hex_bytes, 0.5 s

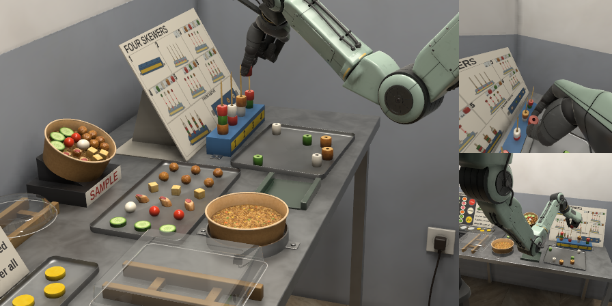R 32 479 1705, -40 91 14, 34 1 94, 6, tips 19 38 148, 21 73 150, 8 53 78, -13 50 69. Base. Camera 672, -1 38 93, 100 2 0

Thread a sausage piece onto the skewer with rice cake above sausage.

8F682B7F5800800800FFF80080080080080080080180D7F780081C7F4800800800
